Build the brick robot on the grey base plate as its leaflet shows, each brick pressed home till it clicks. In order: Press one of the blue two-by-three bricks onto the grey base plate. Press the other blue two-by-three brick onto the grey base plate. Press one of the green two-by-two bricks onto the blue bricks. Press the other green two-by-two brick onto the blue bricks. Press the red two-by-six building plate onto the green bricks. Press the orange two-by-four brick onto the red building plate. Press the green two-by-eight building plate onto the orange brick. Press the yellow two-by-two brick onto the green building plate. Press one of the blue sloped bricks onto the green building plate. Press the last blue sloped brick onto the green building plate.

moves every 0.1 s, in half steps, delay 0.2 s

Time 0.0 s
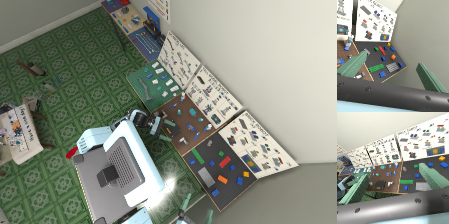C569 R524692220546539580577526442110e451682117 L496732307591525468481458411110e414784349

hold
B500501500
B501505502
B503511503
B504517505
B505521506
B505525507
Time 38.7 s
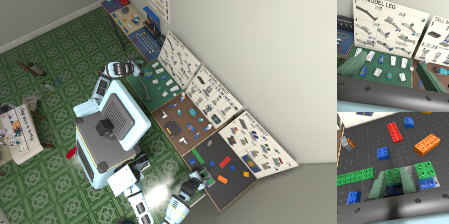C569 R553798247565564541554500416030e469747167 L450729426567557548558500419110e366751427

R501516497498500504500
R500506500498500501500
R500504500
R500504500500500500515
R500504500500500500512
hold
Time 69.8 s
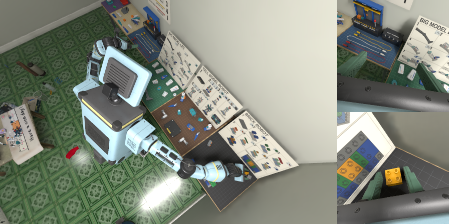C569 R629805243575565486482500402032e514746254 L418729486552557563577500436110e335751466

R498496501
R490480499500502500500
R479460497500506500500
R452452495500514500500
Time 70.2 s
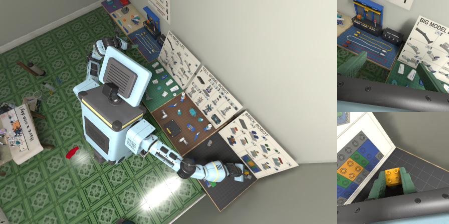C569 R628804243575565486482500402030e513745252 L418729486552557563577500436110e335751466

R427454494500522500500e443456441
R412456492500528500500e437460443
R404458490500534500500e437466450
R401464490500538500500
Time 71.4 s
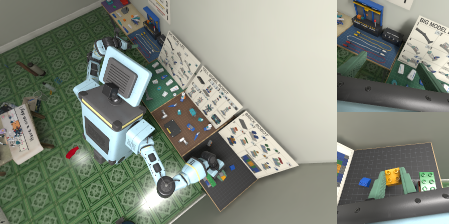C569 R573781238550564442424501435030e481726229 L418729486552557563577500436110e335751466

R446516497499512503500
R473518498501506502500
hold
R497502499
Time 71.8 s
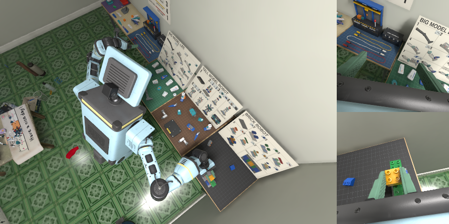C569 R558781237542564436417500445030e476724228 L418729486552557563577500436110e335751466

hold
hold
R501506502
R499512503
R499512503
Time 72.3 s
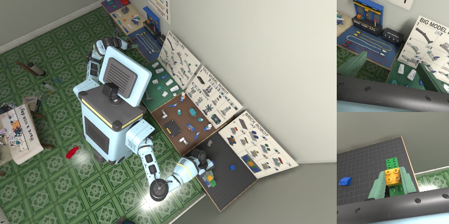C569 R557782237541564436416500446030e476724228 L418729486552557563577500436110e335751466

R500510500
R500512500501500502500
R500516500
R500520500504498502500
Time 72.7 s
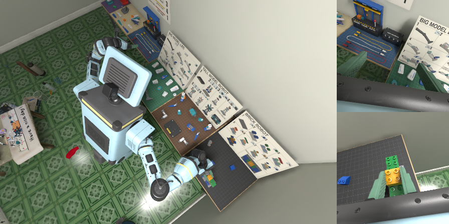C569 R557785237541564436416500446030e477724228 L418729486552557563577500436110e335751466

R500524500505498504500
R500522500503500505500
hold
hold
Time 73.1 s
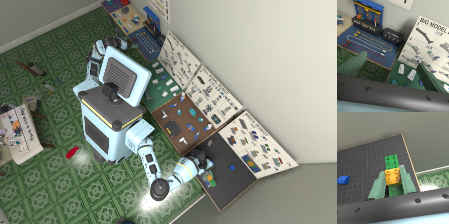C569 R557786237542565436416500446030e477724228 L417729486553557563577500436110e335751466

R500512500502500503500
R498504501501500502500
R498502501500500500500
R498502501500500500514
R500502500500500500512
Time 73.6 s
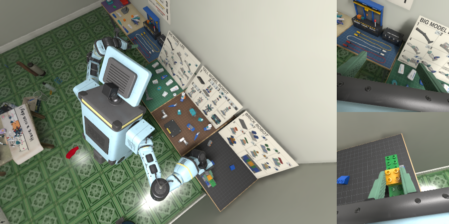C569 R557786237542565436416500446030e477724228 L418729486552557563577500436110e335751466

hold
hold
R500496500
R500476500
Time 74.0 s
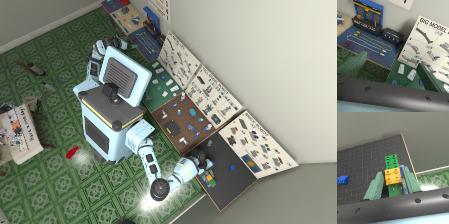C569 R557786237542564436416500446042e477724228 L418729486552557563577500436110e335751466

R504456502e492496498
R529446512498502501500e518504505
R561450521497506499506e556514521
R585476529496508498500e584526534
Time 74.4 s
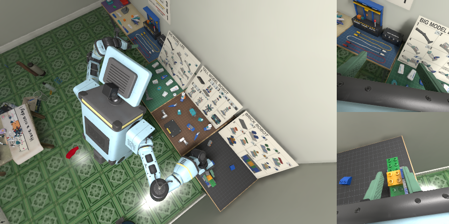C569 R557781238542564436416500446042e476723228 L418729486552557563577500436110e335751466

R595504534496510498500
R596522536493512497500
R596530536493512497500
R593538533495510496500
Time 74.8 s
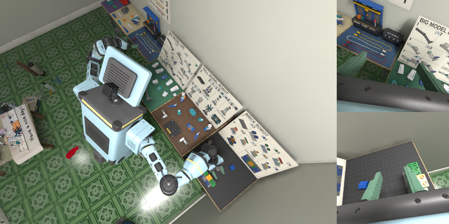C569 R576776244537563432412500452048e497731238 L418729486553557563577500436110e335751466

R590544533495510496500
R582552531495510496500
R569554527495508496500
R549546516
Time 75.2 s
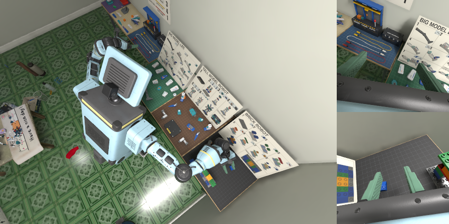C569 R596785252532560426408499460048e514743255 L418729486552557563577500436110e335751466

R527536509
R511520502
hold
hold
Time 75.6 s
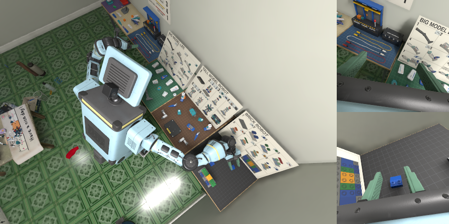C569 R604794255531558424407500462048e519750263 L418729486552557563577500436110e335751466

hold
R500516493498502501500
R500534488
R501544490
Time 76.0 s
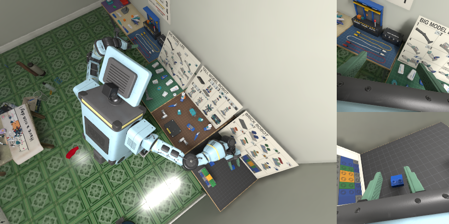C569 R605795254530558424407500463048e520750263 L418729486553557563577500436110e335751466

R502544492
R502530496
R500516500
R500506500
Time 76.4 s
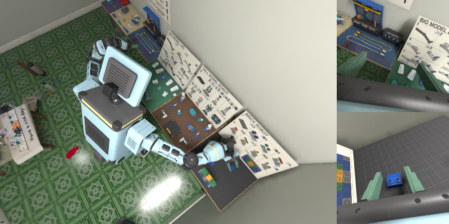C569 R605803253530557424407499463048e520752264 L418729486553557563577500436110e335751466

R500502500
hold
R500500500499500498460
R500500500499500498460
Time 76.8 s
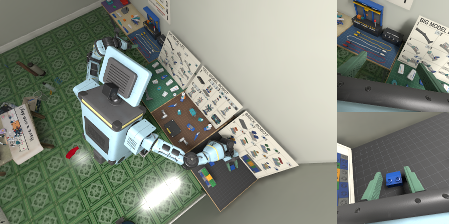C569 R605805253530557424407499463048e520753265 L418729486552557563577500436110e335751466

R500500500500500500461
hold
R499496498
R493478497
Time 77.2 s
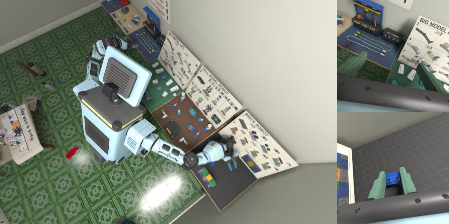C569 R605804253530557424407500463030e520753265 L418729486552557563577500436110e335751466

R484456494500498500500
R461438484500494500500
R438432473500492500500
R424432466500490500500e434432416
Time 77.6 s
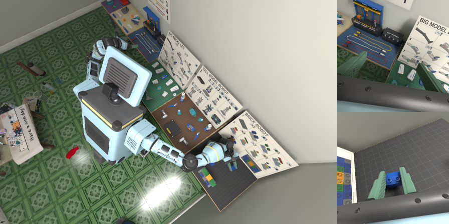C569 R602798252532557424408500461030e519750262 L418729486552557563577500436110e335751466

R417436463501488502500
R414444462501488502500
R413448461501488502500
R413458461501490502500
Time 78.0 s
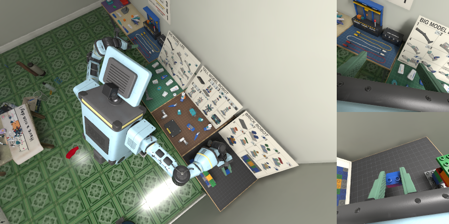C569 R584782244539557428412500452030e501732241 L418729486552557563577500436110e335751466

R417468463500490500500
R438490473500494500500
R461510484
R484512494
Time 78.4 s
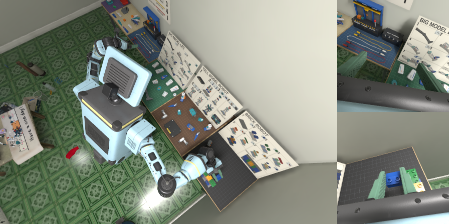C569 R567776236544557431416500446030e483721232 L417729486553557563577500436110e335751466

hold
hold
R500500500
R501502497500498500500
R498502489e488504493
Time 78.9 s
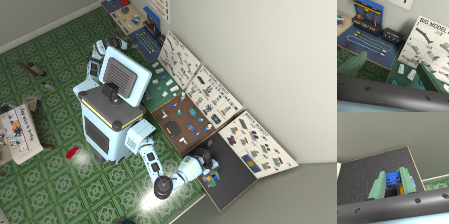C569 R565777235544557431415500447030e481720231 L418729486552557563577500436110e335751466

R497502481
R496502474
R496502474
R494502475
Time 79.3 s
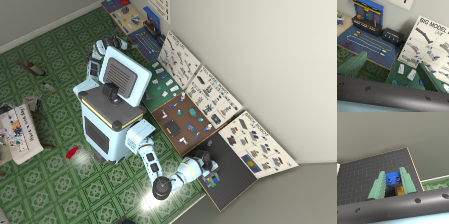C569 R564778232544557431416500446030e479720230 L418729486553557563577500436110e335751466

R495504477
R498512485
R500522496
R500526500
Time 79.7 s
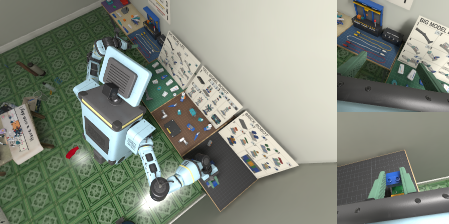C569 R563779227544557431416500446030e477720229 L418729486553557563577500436110e335751466

R500524500
R500518500
R500514500
R500512500
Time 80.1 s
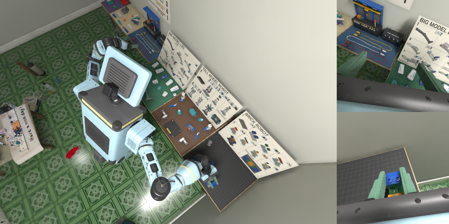C569 R563784227544557431416500446030e478721229 L418729486552557563577500436110e335751466

R501510502501500502500
R501512502
hold
hold
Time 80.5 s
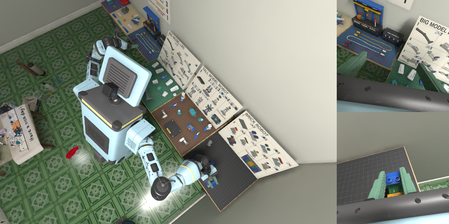C569 R563785227544557431416500446030e479721230 L417729486553557563577500436110e335751466

hold
R501510502
R501514502504498502500
R501516502
R501518502
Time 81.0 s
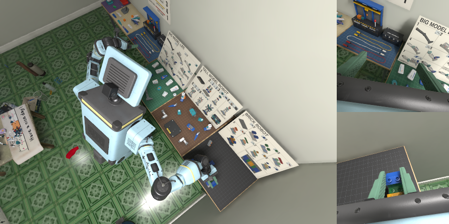C569 R563785227544557431416500446030e479721230 L417729486553557563577500436110e335751466

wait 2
R501510502501500502500
R500504500500500500500
hold
R500502500500500500515
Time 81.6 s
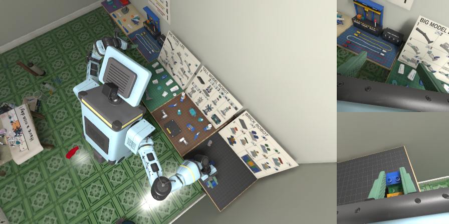C569 R563785227544557431416500446030e479721230 L418729486553557563577500436110e335751466

R500502500500500500512
hold
hold
R500496500
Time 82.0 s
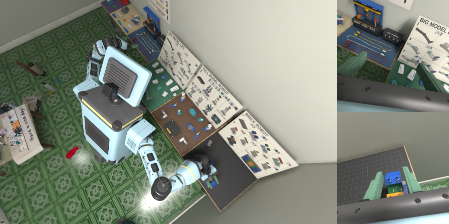C569 R563786227544557431416500446042e479721230 L418729486552557563577500436110e335751466

R500478500
R498458504e482494495
R482446524502502503500
R463448545505504504506
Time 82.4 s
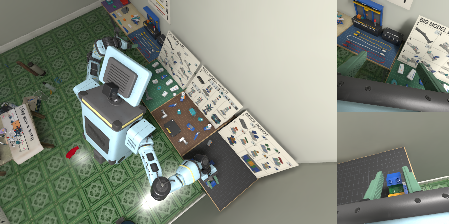C569 R563781227545557431416500446042e477720229 L418729486552557563577500436110e335751466

R447472565508506505500
R437502576510508505500
R435522580512508507500e512514500
R435534580513510509500
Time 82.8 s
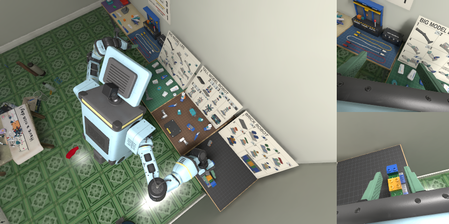C569 R552775240540562433414500449048e475718229 L418729486552557563577500436110e335751466

R435542577513510509500
R439548575512508507500e536508512
R443554567512508507500e542504518
R451556557510508505500e543510520
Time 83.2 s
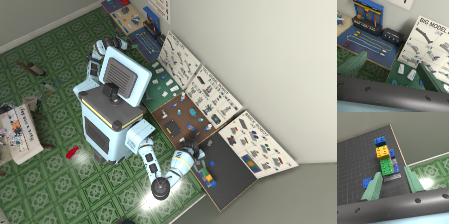C569 R540782255533569436411500454048e479721230 L418729486552557563577500436110e335751466

R468550539
R482538521504502502500
R493520507
hold
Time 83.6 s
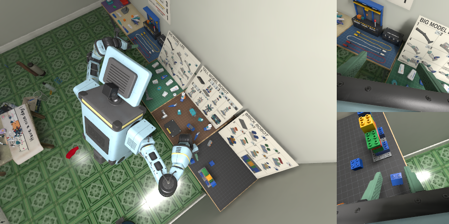C569 R531793266529574439409500458048e488723234 L418729486552557563577500436110e335751466

hold
R501500502
R500504500
R501520497
R503536493500502500500
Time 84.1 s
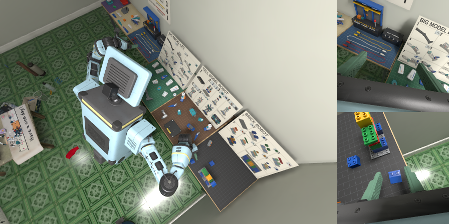C569 R531794266528574439409500458048e488724234 L418729486552557563577500436110e335751466

R503544493
R504542495
R501530497
R499516498
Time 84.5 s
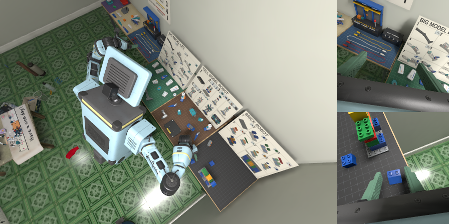C569 R532802265528574439409500458048e492725235 L418729486553557563577500436110e335751466

R500506500
hold
hold
R498500501500500500460
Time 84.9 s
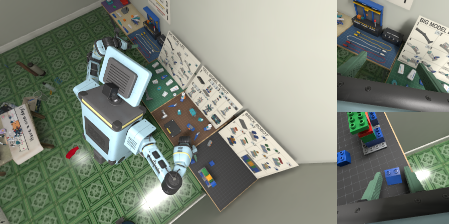C569 R532805265528574439409500459048e493726236 L418729486552557563577500436110e335751466

R498500501500500500460
R500500500500500500460
hold
R502498499
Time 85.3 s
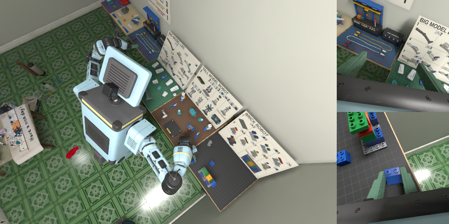C569 R531805265528574439409500458031e493726236 L418729486552557563577500436110e335751466

R503480498
R506456494500498500500
R520434483500494500500e455478479
R534420468500490500500e444476476
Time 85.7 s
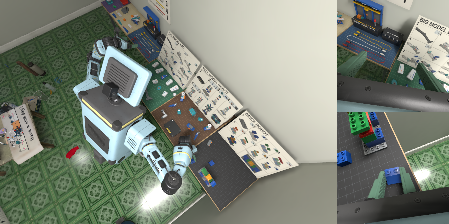C569 R532802264528574439409500458030e490724235 L418729486552557563577500436110e335751466

R547418458500488500500e444476479
R551422453500488500500
R553432452500488500500
R550448456500490500500
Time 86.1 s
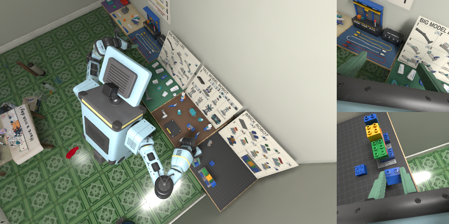C569 R540785257532574442412500452030e478718230 L418729486553557563577500436110e335751466

R540476465499494498500
R524502478499496498500
R510508489
R502504496
